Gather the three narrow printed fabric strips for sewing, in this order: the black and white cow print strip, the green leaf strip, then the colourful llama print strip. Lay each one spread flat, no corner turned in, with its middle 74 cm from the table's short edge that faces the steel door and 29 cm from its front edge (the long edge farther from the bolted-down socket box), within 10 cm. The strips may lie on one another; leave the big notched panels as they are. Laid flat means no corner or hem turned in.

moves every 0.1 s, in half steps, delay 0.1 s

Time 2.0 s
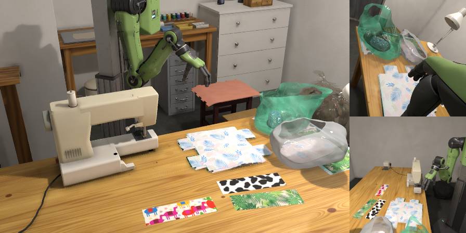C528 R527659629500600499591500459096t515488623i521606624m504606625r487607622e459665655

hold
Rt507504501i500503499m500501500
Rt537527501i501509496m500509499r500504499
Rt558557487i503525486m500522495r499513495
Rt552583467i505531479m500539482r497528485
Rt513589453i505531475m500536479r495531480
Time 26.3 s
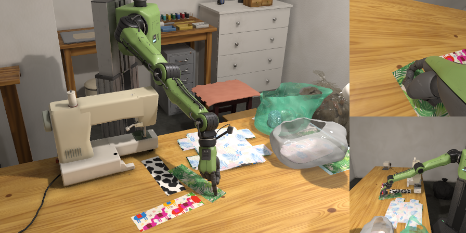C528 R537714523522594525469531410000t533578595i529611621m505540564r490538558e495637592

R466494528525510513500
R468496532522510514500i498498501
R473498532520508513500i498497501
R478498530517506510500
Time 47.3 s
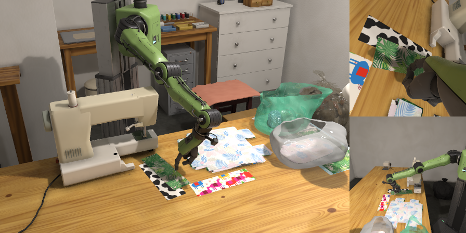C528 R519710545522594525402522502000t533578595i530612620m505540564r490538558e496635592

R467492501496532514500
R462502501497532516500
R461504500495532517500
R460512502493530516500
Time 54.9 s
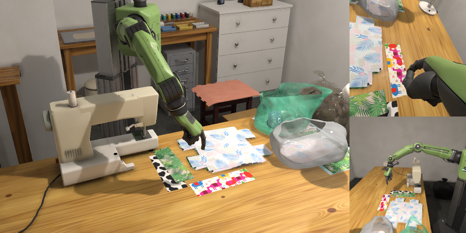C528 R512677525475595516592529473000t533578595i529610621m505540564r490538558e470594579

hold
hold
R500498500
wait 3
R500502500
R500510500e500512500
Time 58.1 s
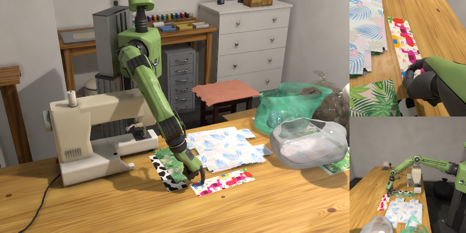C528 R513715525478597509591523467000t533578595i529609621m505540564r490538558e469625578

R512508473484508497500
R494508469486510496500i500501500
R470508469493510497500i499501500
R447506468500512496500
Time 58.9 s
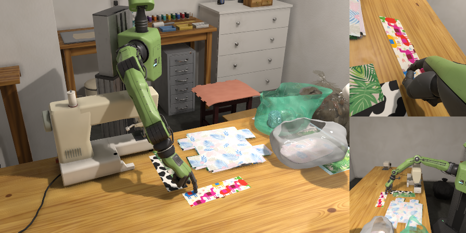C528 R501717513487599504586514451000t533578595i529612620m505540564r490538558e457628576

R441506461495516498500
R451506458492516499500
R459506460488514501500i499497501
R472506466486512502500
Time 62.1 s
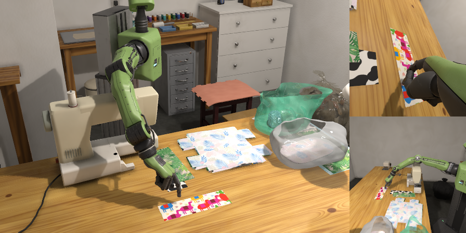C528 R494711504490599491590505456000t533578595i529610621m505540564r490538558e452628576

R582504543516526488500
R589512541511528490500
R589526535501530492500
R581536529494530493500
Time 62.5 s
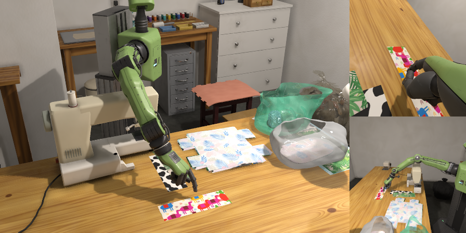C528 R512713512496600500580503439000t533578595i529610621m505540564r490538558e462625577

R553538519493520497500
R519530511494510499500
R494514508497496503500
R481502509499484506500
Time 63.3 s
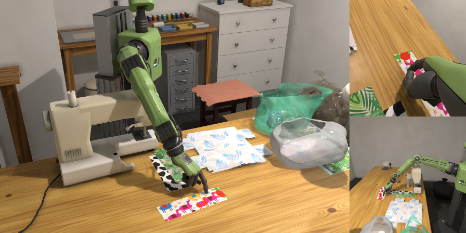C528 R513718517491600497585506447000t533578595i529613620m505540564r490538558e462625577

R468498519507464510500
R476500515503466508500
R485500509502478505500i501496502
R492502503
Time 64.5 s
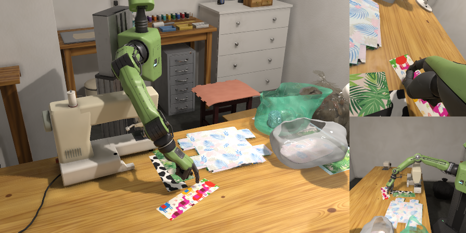C528 R510709520492600502594508468000t533578595i529608622m505540564r490538558e457622577

R566440494502524490500
R567464501504530491500
R567484508504532491500
R565500511504532491500
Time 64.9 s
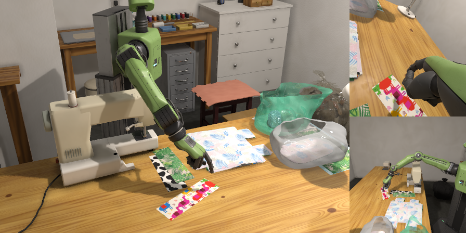C528 R525699519501600505586501449000t533578595i528610621m505540564r490538558e464618579

R561504510501530492500
R541504507501520494500
hold
hold
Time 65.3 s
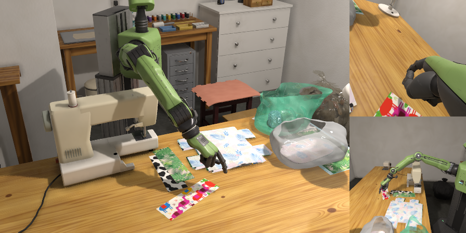C528 R534699520506600505578499437000t533578595i528610621m505540564r490538558e471617581

hold
hold
R500500500
hold
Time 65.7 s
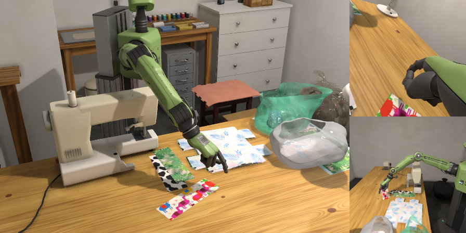C528 R533699520506600505578499437000t533578595i528610621m505540564r490538558e470617581

R498502499
hold
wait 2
Rt500498502m500500501
Rt499485515i498499501m500498511r500498505
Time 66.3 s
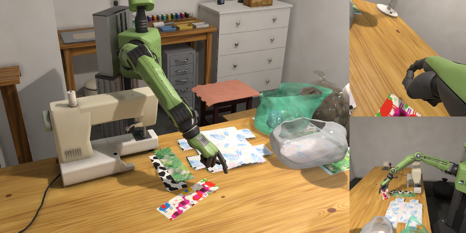C528 R533700520506600505578499437000t533577596i528610621m505540564r490538558e470617581

Rt493453531i495497503m500510541r499498526
Rt487426528i494496503m499541557r498520556
Rt487431516i495496502m499565548r498556558
Rt488450500m499557523r498570537
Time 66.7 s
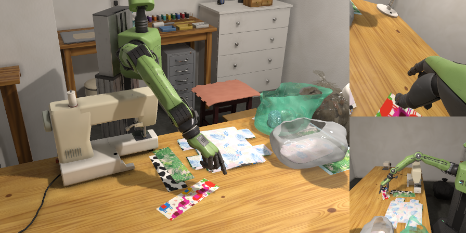C528 R533700520506600505578499437062t522513628i522607624m505573622r489553612e470617581

Rt493475495r499546511
Rm500512499r500518499
Rr500509498
hold
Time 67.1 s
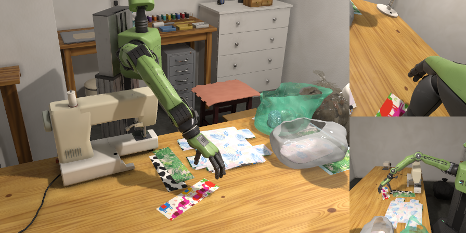C528 R533700520506600505578499437096t515489623i521606624m504606625r488601623e470617581

R500512500e500512500
R500528500e500528500
R500542500e500544500
R501544498e502544501
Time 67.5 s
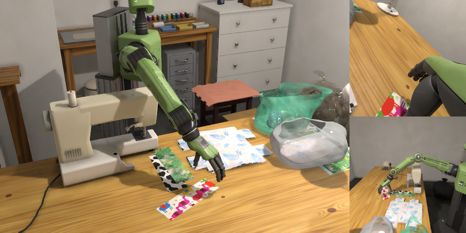C528 R533706520506600505578499437096t515488623i521606624m504607625r488606622e470622581

R500534500e502536501
R502518501
hold
hold
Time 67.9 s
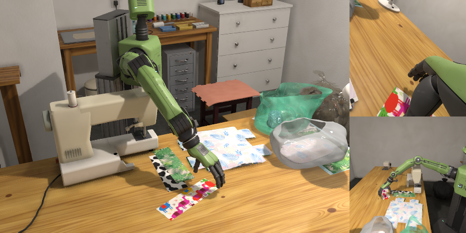C528 R533709520506600505578499437096t515488623i521606624m504607625r488606622e471626581

hold
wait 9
R498504499500502500500t500510502i500492501m500496500r500496500
R497510501502504501500t500519502i500484501m500488500r500488500
R497516501502504501500i500485501m500488500
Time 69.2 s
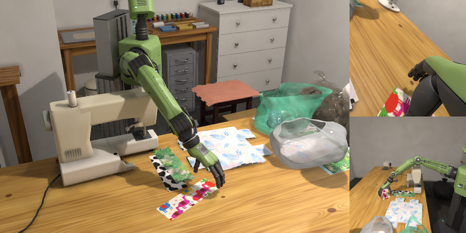C528 R533710520506600505577499437096t515492624i521601625m504605625r488604622e471627581

R499516502500504500500t500513500i500488500m500488500r500489500
R499514502500504500500t500510500i500488500m500488500r500489500
R497514503500504500500i500495500m500488500r500488500
R497514501500504500500t500505500i500495500m500489500r500489500
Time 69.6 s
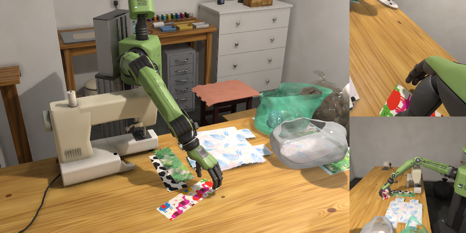C528 R533713520506600505575499434058t515512625i521582625m504586625r488587622e471628581

R497514501500504500500t500505500m500501500r500494500
R499514502500504500500t500513499i499493500m500501500
R500514500500506500500t500501500i500498500m500498500
R502518501500508500500t500507499i500494499m500492499
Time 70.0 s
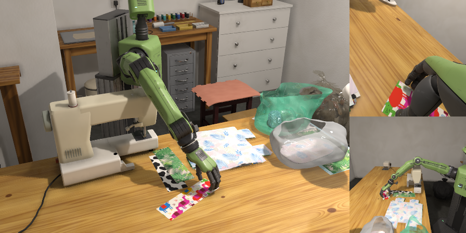C528 R532716520506600505573499432045t515521624i521578625m504584625r488581622e472629580

R502522501500508500500t500493500i500502500m500496500
R499516502
Rt500502501i500497501m500497501r500496500
Ri500495500m500496501r500495500
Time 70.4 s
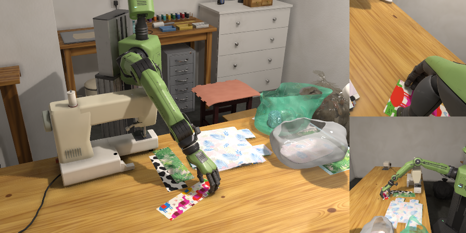C528 R533718520506600504570499429046t515518624i521578626m504579625r488580622e474630581

R497514503m500496501r500495500
R497516503500500500500t500505500i500494500m500495500r500495500
Ri500495500m500495500r500495500
Rt500501500i500495500m500495500r500495500
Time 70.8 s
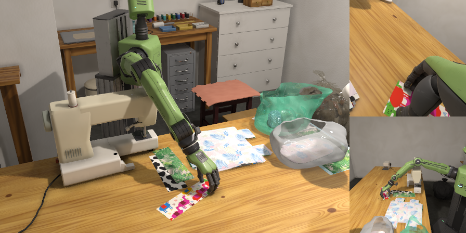C528 R532717520506600504570499429038t515519625i521570626m504573625r488573622e474630581

Ri500494500m500495500r500495500
Ri500494500m499495500r500495500
Ri500494500m499495500r500494500
Ri500494500m500495500r500494500
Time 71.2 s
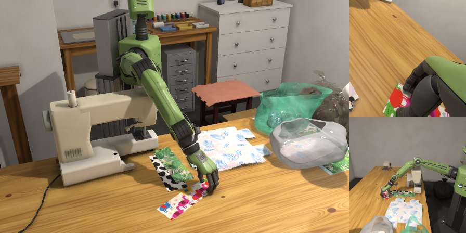C528 R533717520506600504570499429033t515518625i521564626m504568625r488567622e474630581

Ri500494500m500495500r500494500
Ri500494500m500495501r500494500
Ri500494500m500496501r500494500
Ri500494499m500495500r500494500
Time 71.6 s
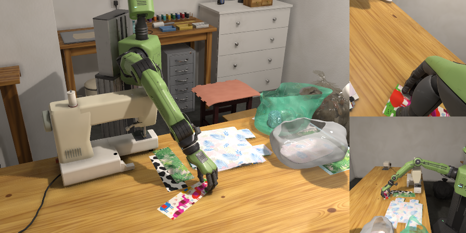C528 R533717520506600504570499429027t516518625i521557626m504561625r488560622e474630581

Ri500494500m500495500r500494500
Ri500494499m500495500r500494500
Ri500495499m500495500r500494500
Ri500495498m500495500r500494499
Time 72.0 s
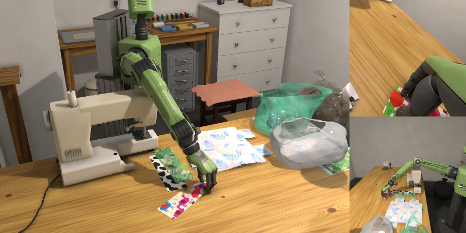C528 R533718520506600504570499429020t516518625i521549625m504555625r488553622e474630581

Rm500496500r500494499
Ri500498500m500496501
Rm500496500
Rm500496500
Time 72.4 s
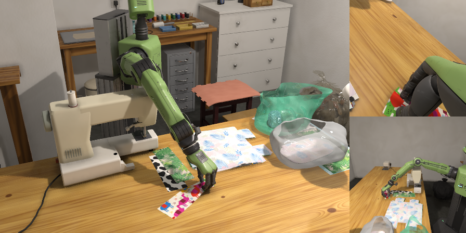C528 R533718520506600504570499429016t516518625i521547625m504549625r488547621e474630581

Rt500514498i500499499m500499499
Rt501527494i499492496m500497498
Rt503538488i498486493m501494496
Rt503534488i498486493m501493496
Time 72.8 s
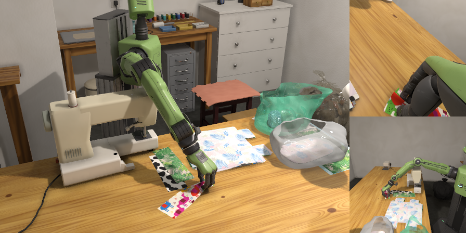C528 R532718520506600505570499429000t516531623i521545623m504546623r488547621e474630581

Rm501493497
Ri498485492
Rt503530488m500491497
hold
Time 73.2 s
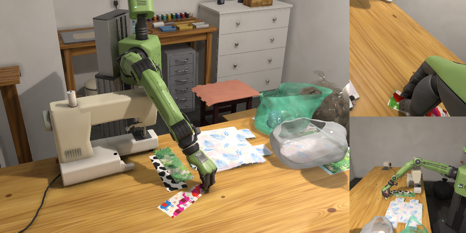C528 R532718520506600504570498429000t516531623i521545624m506546624r488547621e474630581

hold
Rt503531487m500492496
R498508505
R496496505i498483491e496484498
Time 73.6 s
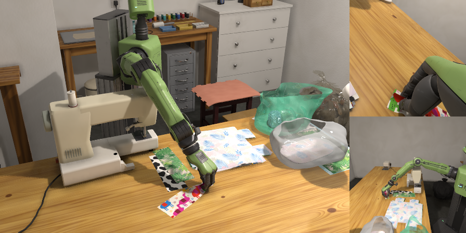C528 R533718520506600504570498429000t516532623i521545624m504545624r488547621e474630581

R497476503e496466498
R498456504t503531487e496452498
R500448504e498450499
R499460502e500460500
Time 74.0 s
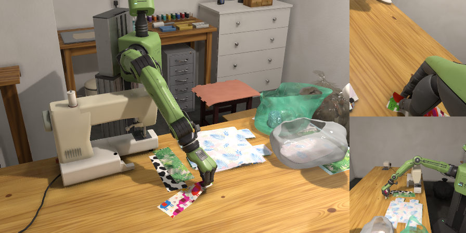C528 R532712520506600505570499429000t516532623i521546624m503546624r488547621e473622580

R500480500e500478500
Rt503531487
hold
hold
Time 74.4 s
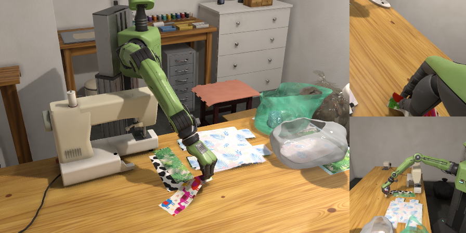C528 R532708520506600504570499429000t516533624i521546624m503546625r488547621e473619580

hold
R479498513507488505500
R461500524514476508500
R451500531515470511500t503531486
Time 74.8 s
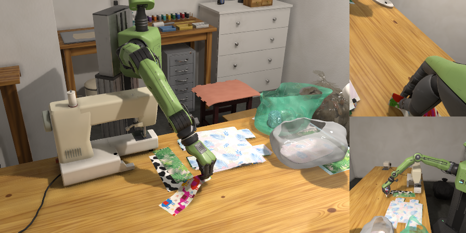C528 R528708523503600509576504435000t516533624i521546624m503546625r488547621e470619580

R456500531513466510500
R461502529511464509500
R464502528508464508500
R466500528507466505500
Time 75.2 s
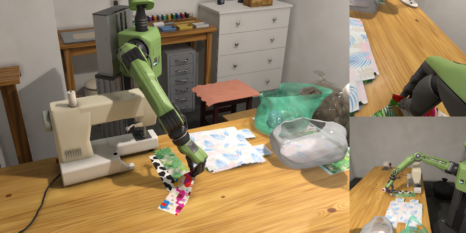C528 R519709530493598516590514458000t515533624i521546624m503546625r488547621e464619578

R465500530507466503500
R468500534508464501500
R469502535508464501500
R471502535509464500500
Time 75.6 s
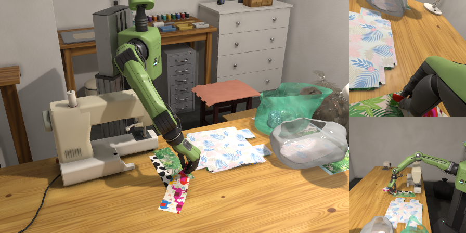C528 R513709535488597519597516480000t515533624i521546624m502546625r488547621e459619578

R472500538508464497500
R473500541509464495500
R475500541510466493500
R474502543510466493500
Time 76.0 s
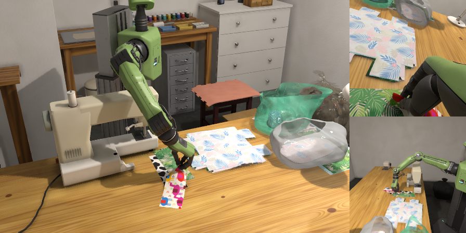C528 R507709544486597522599512508000t515533624i521546624m502546625r488547621e455620577

R473504545510466491500
R474510550510466491500
R476518550509468491500
R482528536500474491500
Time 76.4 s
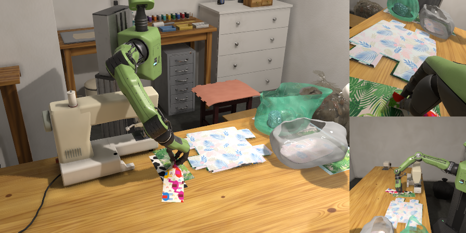C528 R502712554487596524595505532000t515533624i521546624m502546625r488547621e451622576

R490534517489480491500
R498532505484486491500
R499526502485488494500t504530488i498483491
R494514499493490497500t503524492i499490495m502496497r499504501
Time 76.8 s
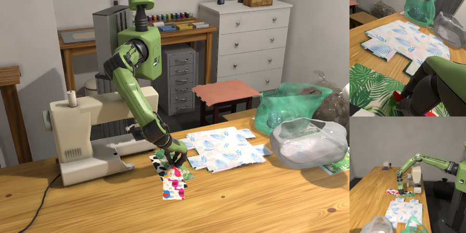C528 R502717555491598515591503540000t515533624i521547624m503545624r488546621e449623576

R488510497498492499500t501514497i500503500m501505500r500503499
R485510494502496501500t500497500i500517501m500515501r499521502
R483510495502496501500t499503500i499510500m501511501r500508500
R483508495503498503500t498492501i499517500m501516502r501514500
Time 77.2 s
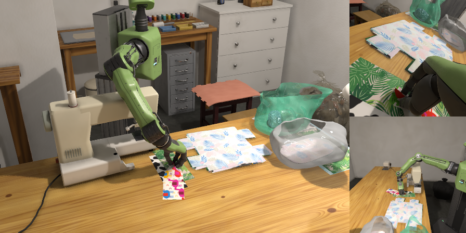C528 R500717554491599513589503545006t516535623i521557625m504554623r488555620e449624576

R485508495503498503500t499495501i499511500m501514503r500513501
R485508495t499485501i499518499m501522502r501517500
R484508497504500502500t499489501i499510500m500517503r500515501
R483508499505502504500t499481500i499515499m501524502r500521500
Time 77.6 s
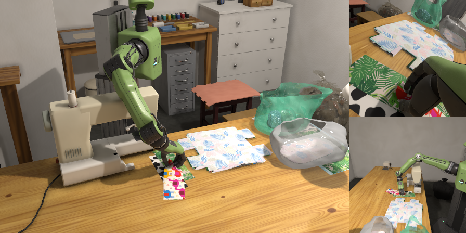C528 R497717553490599514589502546029t515527624i520574624m505568623r489569620e449625576

R486508498505504504500t499475498i500513500m500530501r500527499
R488508501505502504500t500477498i501508501m500530500r500526499
R495506502t500493499i501502501m500524500r500520499
R497490501507502503500t500504501i501498501m499515501r499508499
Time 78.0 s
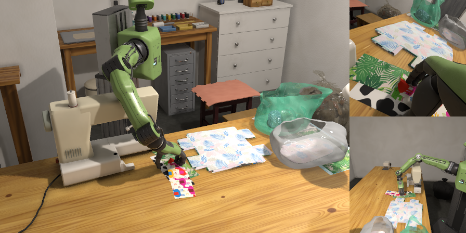C528 R495717552490598517589502545071t514504623i521584625m505596622r489598619e448626576

R501468498513504501500m499507502r499503500
R503446493513502499500t501505501m499495502r499489503
R506436492510500498500m499485502r499485503
R505456493507500499500m500484501r500488502
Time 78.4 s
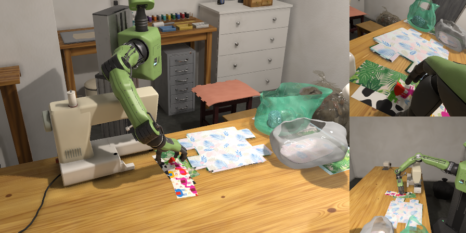C528 R496708551491597524590498544064t515510624i521583626m504595625r488591621e447624576

Rm500488501r500493500
Rm500494500r500497500
R500500500500500500500
R501500503t500503500i500496500m500496500r500496500
